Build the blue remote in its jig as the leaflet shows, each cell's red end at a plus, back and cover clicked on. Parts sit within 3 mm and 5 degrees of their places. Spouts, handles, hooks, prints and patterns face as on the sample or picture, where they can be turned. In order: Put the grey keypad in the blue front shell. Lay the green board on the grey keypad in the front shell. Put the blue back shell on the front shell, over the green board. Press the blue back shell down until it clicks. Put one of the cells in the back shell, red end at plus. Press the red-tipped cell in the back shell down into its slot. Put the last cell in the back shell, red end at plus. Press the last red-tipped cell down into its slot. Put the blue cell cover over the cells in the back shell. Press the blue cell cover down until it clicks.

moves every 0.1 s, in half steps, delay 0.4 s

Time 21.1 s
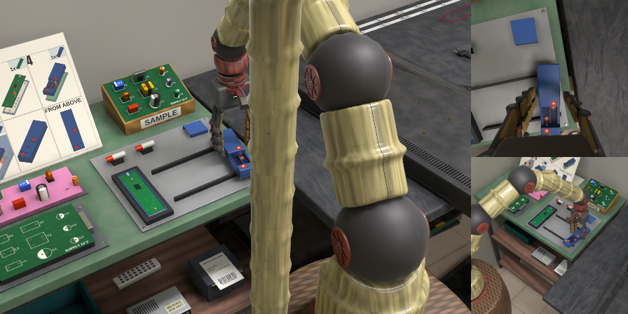C538 R491737558500600499592500539063e517597484

hold
R498484496
R487470491
R462468475502498501500
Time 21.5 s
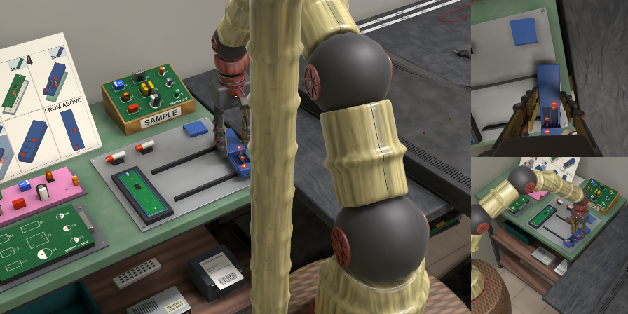C538 R491737558500600499592500539047e517597484

R436478456500494500500
R413490442500492500500
R401494438500492500500
R399498434500490500500
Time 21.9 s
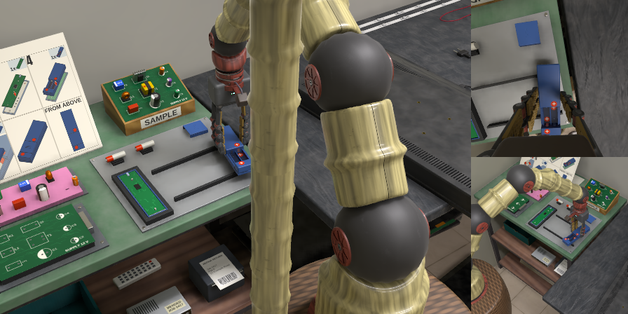C538 R487733556500600500592500540047e516594481

R400496437499490502500
R401496436499492502500
R403496437499492502500
R406496439499490502500
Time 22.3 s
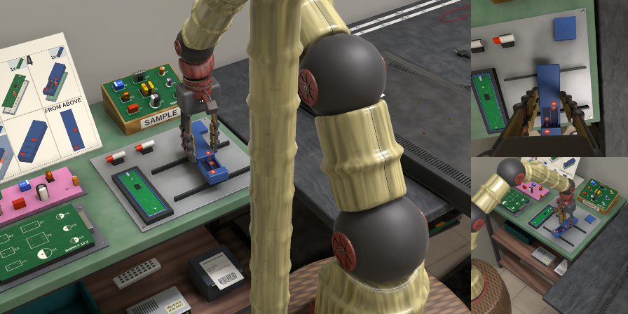C538 R467732543501600500589499546047e505592474

R414496445499492502500
R441496459499494502500
R468496477
R489496492
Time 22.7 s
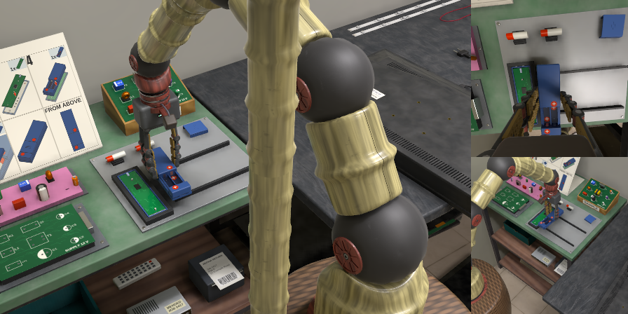C538 R446732530501600500586499552047e494593467

hold
hold
hold
hold
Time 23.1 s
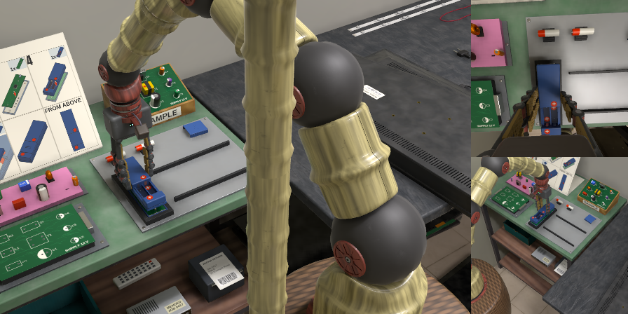C538 R436732524501600499584500554047e489593464

hold
hold
hold
hold
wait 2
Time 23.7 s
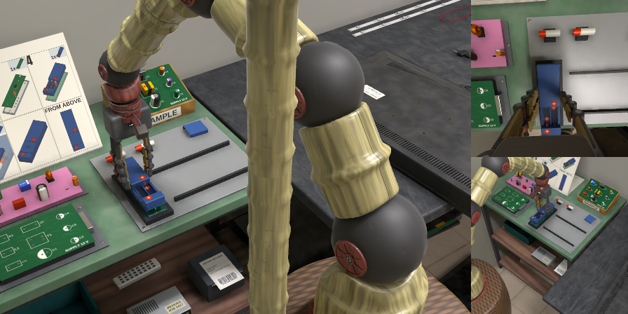C538 R436732524500600499584500554047e489593465

R506500499502500501500
R507504497
R507512497
R503516500
R503516500
R503508500
hold
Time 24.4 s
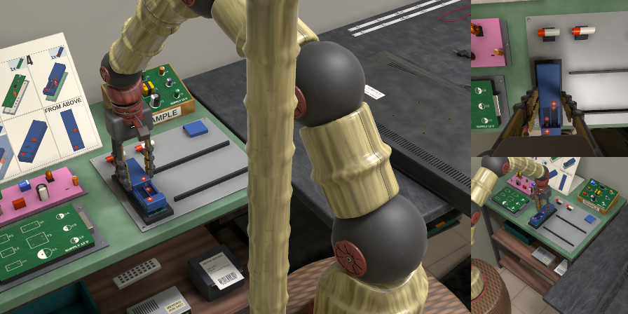C538 R437734524500600500584500554047e489594465

hold
R504500498500498500508
R504498498
hold
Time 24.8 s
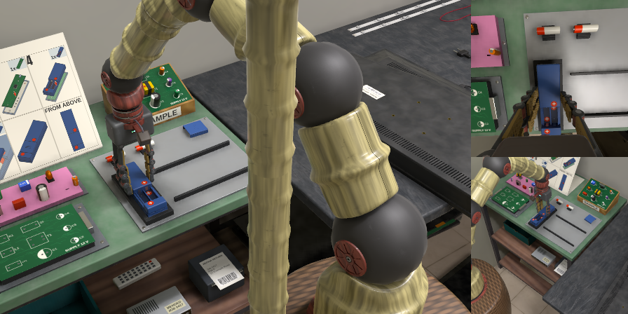C538 R437736524500600500584500554047e489595466

hold
hold
hold
R501488498
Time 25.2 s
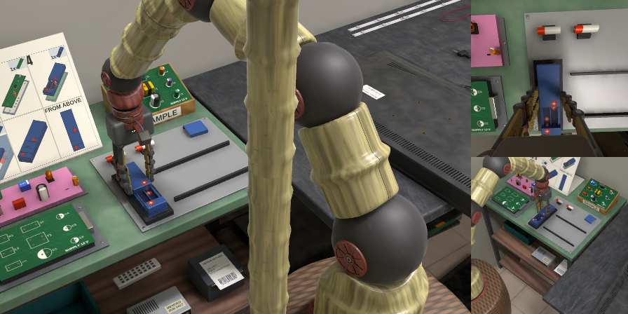C538 R437736524500600500584500554047e489595466

R501480498
R503474500
R504476498500502500473
R503482500
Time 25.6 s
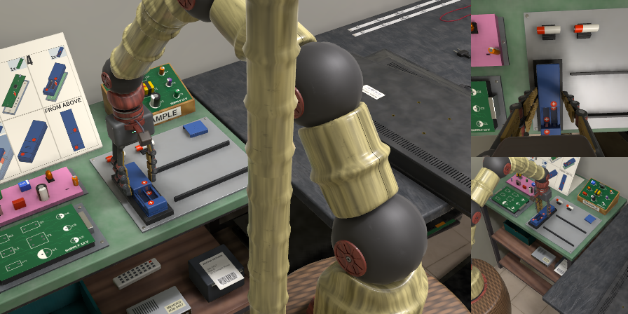C538 R437736524500600500584500555055e489595466

R503490500
R503494500
R501494498
hold
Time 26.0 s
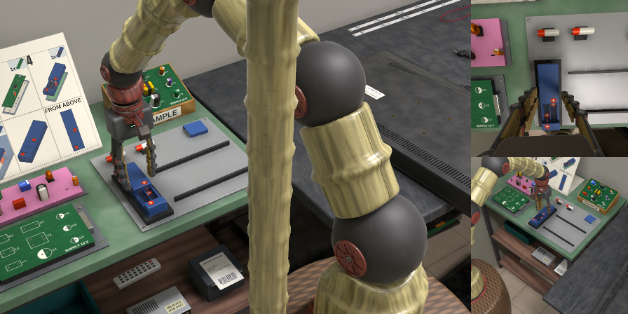C538 R437732524500600500584500554055e490593464

R504498498
R504504498
R503510500
R501518498
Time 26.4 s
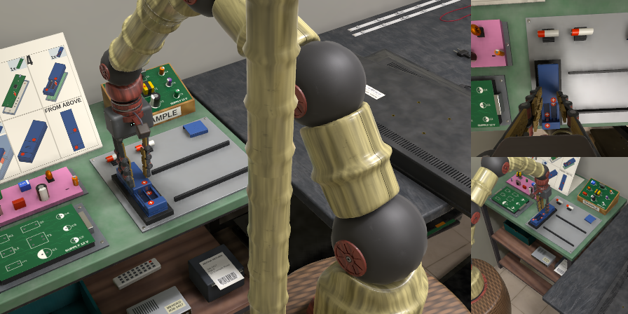C538 R437732524500600500584500554028e490593464

R503524500
R504530498
R504534498
R504536498
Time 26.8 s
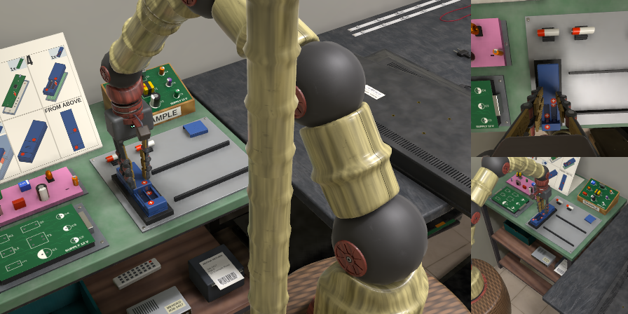C538 R437733524500600500584500554028e490594465

hold
hold
R504522498
R504508498
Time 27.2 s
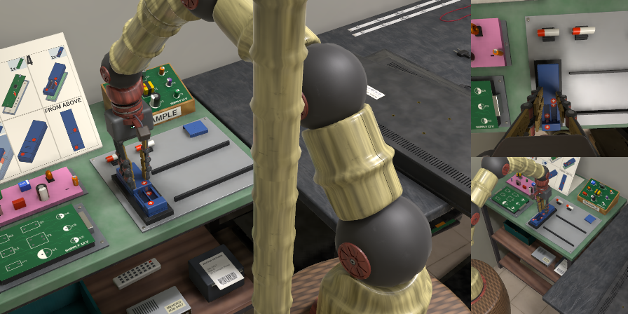C538 R437734524500600500584500554028e489595466

R503492500
R502478501502506501503
R495474514502524501500
R487480528502546501500
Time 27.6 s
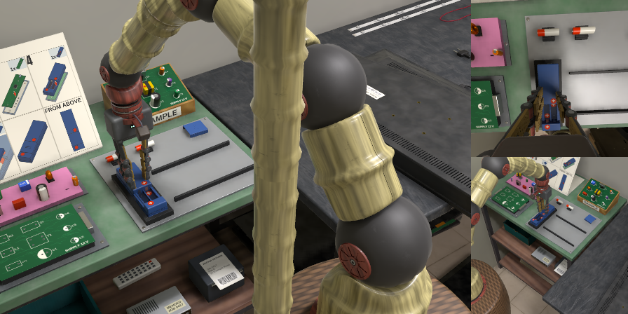C538 R437733524501600499584500554028e489595466

R474492546500572503500
R465498561500590503503
R460498569500598500500
R460498569500598500500
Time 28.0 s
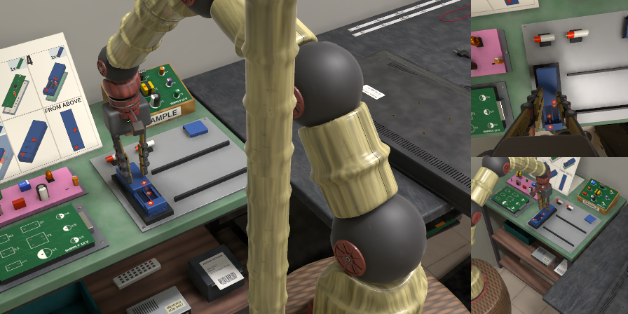C538 R435730528500600500592500538028e489595466

R459494567500598503500
R463494565500596503500
R471494553502582501500
R479498539502562501500
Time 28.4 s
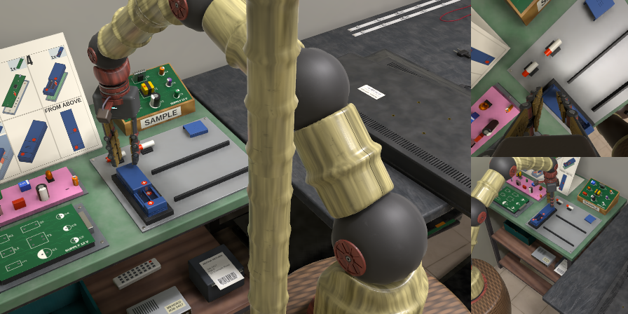C538 R426731542501600499596499470031e484605474

R489502522502534501500
R497506508502514501500
R503504500
hold
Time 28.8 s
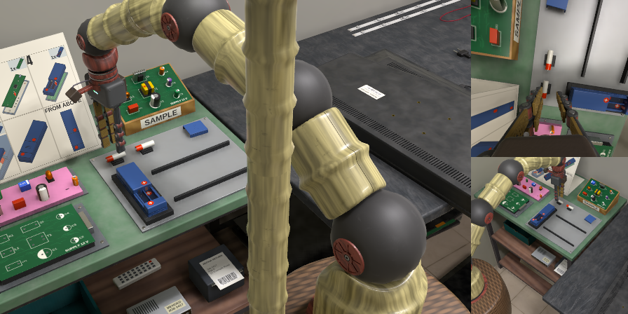C538 R419731554501600499562499422031e481617480

hold
hold
hold
hold
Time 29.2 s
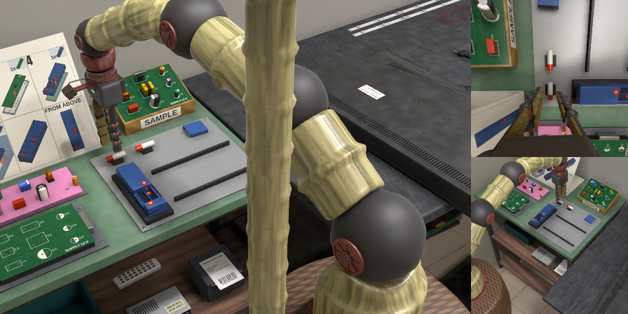C538 R418732555500600500557500418031e480619481

hold
R509496501
R517496507
R539496521
R558496532500502500500
R569496538500504500500
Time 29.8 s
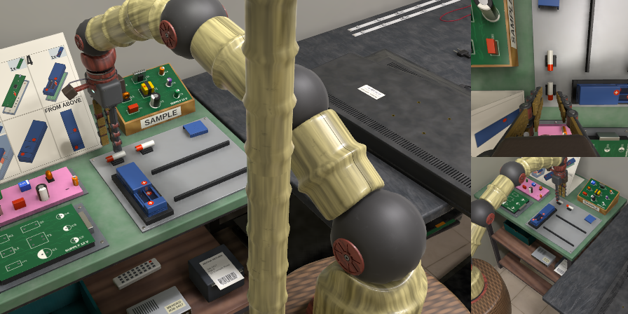C538 R419732556500600500557500418031e480619481

R566496535
R547496524500502500500
R526496512
hold
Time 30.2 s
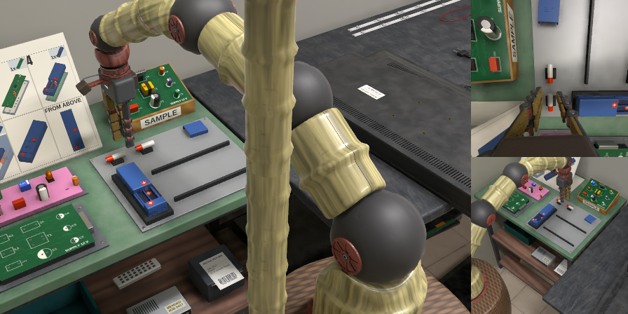C538 R429732562500600500556500417031e486618484

hold
hold
hold
hold
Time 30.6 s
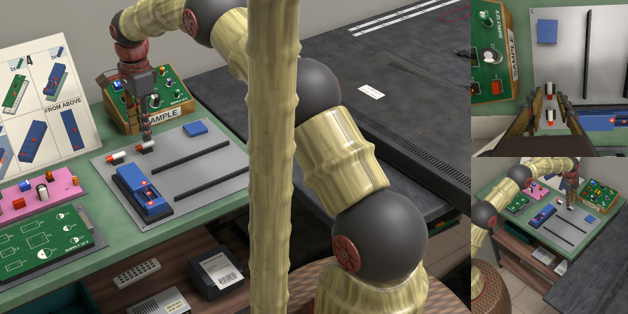C538 R435732566500600500555500417031e489617486

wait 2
R504500498500502500500
R506504499500504500500
R506514499
R504522498
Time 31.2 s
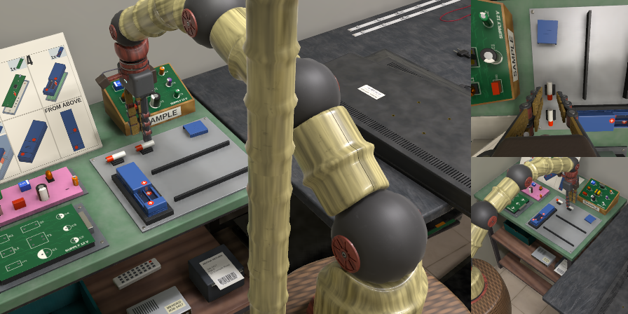C538 R435732566500600500555500417031e489617486

R504528498
R501524498
R501516498
R502508497500500500480
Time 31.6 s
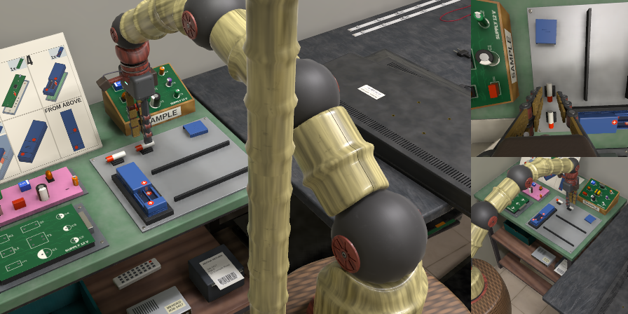C538 R436736566501600499554499416031e488619487

hold
R504498498
hold
hold
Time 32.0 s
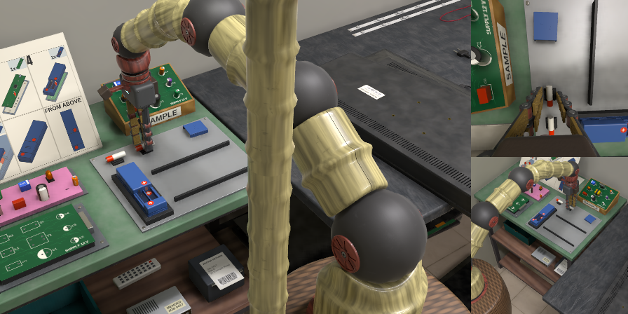C538 R435740566501600499554499416031e488622487

hold
hold
hold
R502482497500498500500
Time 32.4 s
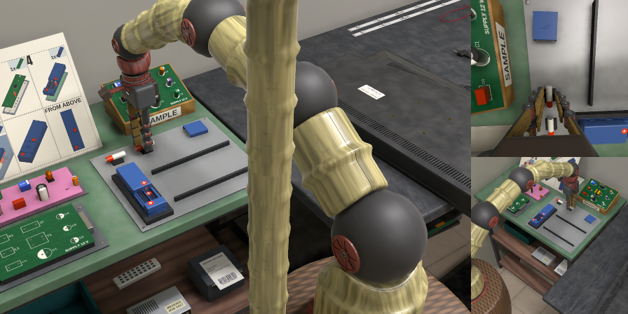C538 R436741566501600499554499416016e488622488

R504466491500494500497
R506446467502474501500
R510436438504450501500
R513450411506426502500
R515476390507410500500
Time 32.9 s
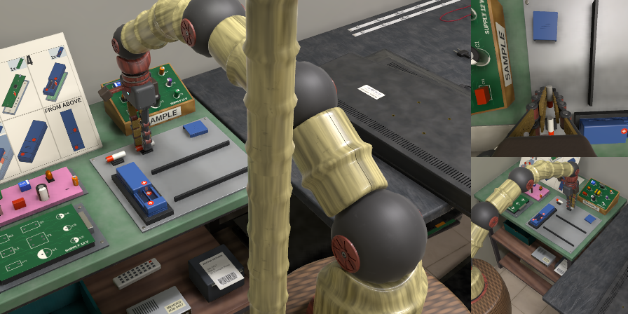C538 R435739566501600499555499416014e488620487

R517496381508402499500
R516496383508398499500
R517496381508398496500
R517496384508402496500
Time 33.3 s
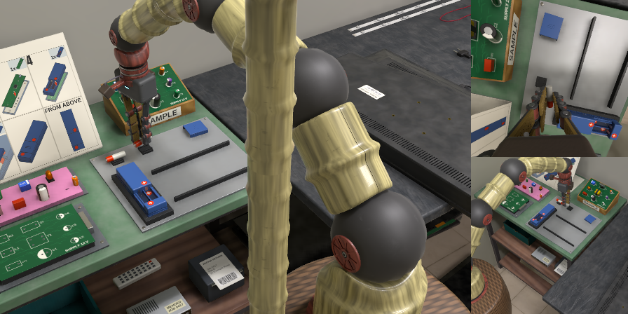C538 R437729551499600503584503446014e491600474

R514496402508418496500
R512498425506438495500
R506500457502464497500
R503504485498486499500
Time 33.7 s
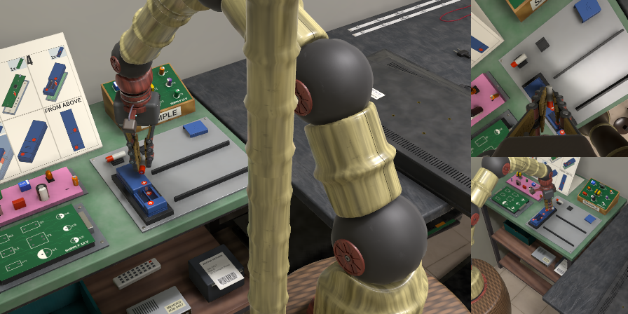C538 R440729526496600508598503518014e495587459

hold
R503498500
R502494497500500500500
hold
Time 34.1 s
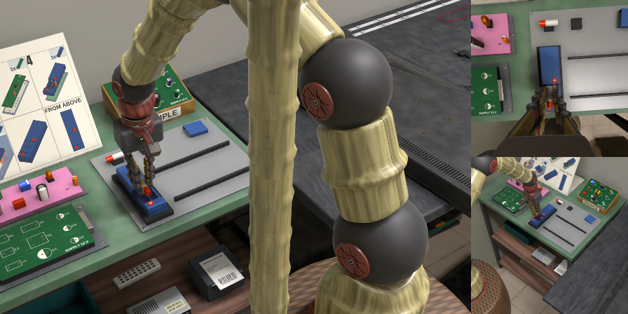C538 R442729512494599511584499554014e496583453

hold
hold
hold
R503502500
